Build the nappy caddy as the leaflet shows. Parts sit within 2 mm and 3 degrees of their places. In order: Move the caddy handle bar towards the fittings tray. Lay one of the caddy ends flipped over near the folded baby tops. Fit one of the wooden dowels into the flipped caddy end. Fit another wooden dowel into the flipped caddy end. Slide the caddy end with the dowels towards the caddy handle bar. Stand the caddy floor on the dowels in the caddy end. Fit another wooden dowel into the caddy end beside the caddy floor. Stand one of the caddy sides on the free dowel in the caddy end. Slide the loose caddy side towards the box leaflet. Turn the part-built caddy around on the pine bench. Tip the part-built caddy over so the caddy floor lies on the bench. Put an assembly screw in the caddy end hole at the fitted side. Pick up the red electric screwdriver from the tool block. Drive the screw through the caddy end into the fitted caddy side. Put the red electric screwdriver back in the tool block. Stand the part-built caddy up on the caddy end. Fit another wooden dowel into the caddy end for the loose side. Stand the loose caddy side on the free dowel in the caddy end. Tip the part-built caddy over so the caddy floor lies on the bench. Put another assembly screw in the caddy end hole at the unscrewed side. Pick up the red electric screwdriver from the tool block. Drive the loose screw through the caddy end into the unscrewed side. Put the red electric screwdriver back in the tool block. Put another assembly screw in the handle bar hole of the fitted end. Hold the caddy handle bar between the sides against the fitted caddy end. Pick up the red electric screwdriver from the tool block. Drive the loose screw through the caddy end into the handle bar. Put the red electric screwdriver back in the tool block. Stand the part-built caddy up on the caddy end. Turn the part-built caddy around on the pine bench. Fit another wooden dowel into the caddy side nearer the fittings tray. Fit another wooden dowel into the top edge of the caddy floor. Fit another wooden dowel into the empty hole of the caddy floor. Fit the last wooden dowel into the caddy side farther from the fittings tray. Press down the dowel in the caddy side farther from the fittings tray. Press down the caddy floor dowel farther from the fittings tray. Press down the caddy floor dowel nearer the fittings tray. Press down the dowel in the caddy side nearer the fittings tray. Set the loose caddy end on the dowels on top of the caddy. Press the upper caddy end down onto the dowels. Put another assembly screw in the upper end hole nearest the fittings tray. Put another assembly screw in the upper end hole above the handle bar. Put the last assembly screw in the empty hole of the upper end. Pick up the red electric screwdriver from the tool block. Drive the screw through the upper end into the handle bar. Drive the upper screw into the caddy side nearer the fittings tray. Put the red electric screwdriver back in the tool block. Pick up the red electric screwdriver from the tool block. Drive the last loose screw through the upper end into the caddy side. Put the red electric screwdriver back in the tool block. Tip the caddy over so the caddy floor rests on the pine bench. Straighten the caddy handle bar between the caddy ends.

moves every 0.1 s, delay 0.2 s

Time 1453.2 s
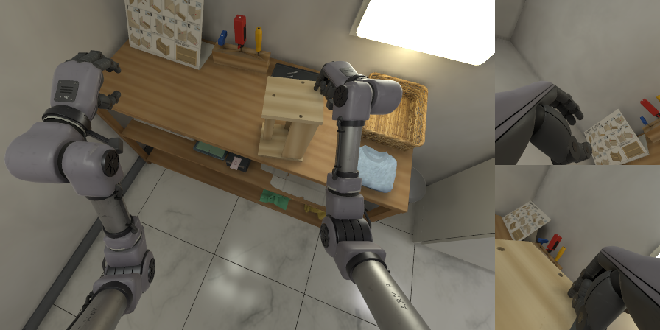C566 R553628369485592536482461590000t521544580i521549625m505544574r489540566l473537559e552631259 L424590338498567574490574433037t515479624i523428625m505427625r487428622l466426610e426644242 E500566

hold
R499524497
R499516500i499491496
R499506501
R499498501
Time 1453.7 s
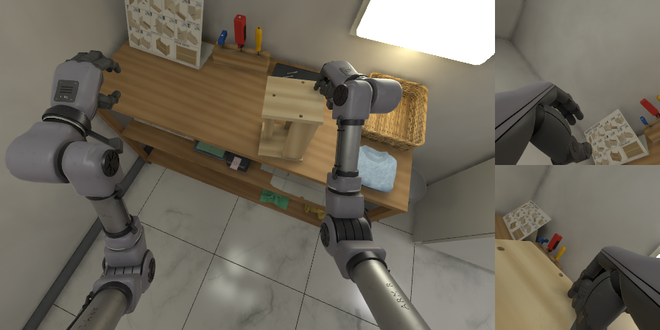C566 R553628369486593535481463591000t521544580i520547625m505544574r489540566l473537559e552630260 L424590338498567574490574433037t515479624i523428625m505427625r487428622l466426610e426643242 E500566

R499493500
R499490498
R499493490i500504502
R497498478i501507503
R495503465
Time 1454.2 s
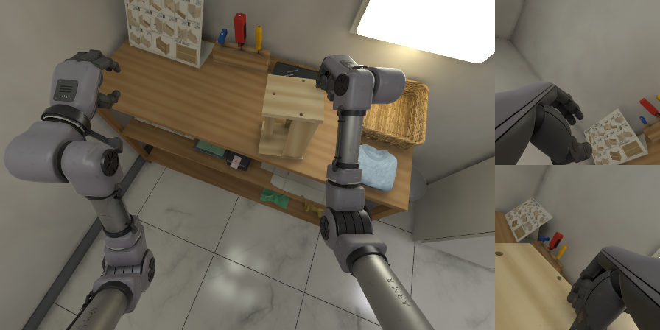C566 R553624369487594532481466592000t521544580i520541622m505544574r489540566l473537559e551628263 L424590338498567574490574433037t515479624i523428625m505427625r487428622l466426610e426643243 E500566

R494503459
R494502461i500501501
R495502466
R497506477
R498510486
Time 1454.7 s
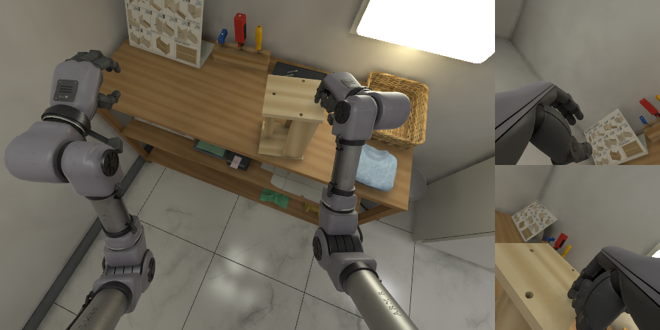C566 R549625350487594532481466592000t521544580i520547625m505544574r489540566l473537559e547638251 L424590338498567574490574433037t515479624i523428625m505427625r487428622l466426610e426643243 E500566

R499510494
R500508497
R500510497
R500513497
R500516496
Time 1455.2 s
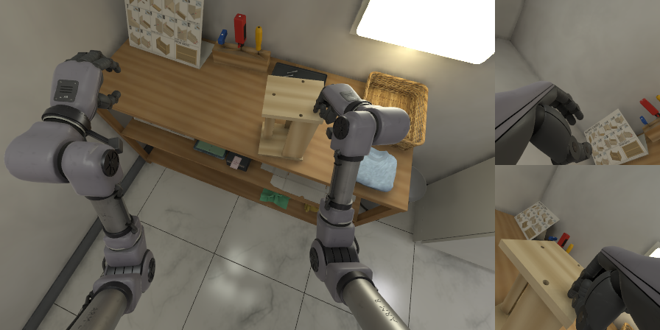C566 R549628346487593533481465592000t521544580i521549625m505544574r489540566l473537559e547641247 L424590338498567574490574433037t515479624i523428625m505427625r487428622l466426610e426643243 E500566

R500518496i500497499
R500521495
R499522496i500495498
R499522496
Ri499493498
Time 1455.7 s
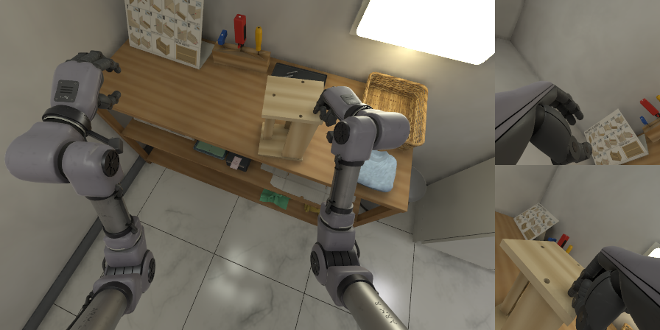C566 R549628345486593535482463591000t521544580i521551626m505544574r489540566l473537559e547642244 L424590338498567574490574433037t515479624i523428625m505427625r487428622l466426610e426643242 E500566

Ri500495498
R499522497i499494498
R499522497i499491497
R499524496
R499525496i499491497
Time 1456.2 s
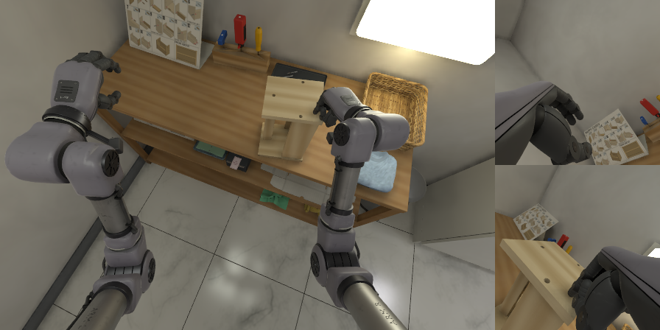C566 R549628345486592535482462591000t521544580i521550625m505544574r489540566l473537559e547642244 L424590338498567574490574433037t515479624i523428625m505427625r487428622l466426610e426644242 E500566

R499526496
R499527495i499490496
hold
R499527495
R499528495i499488495
hold
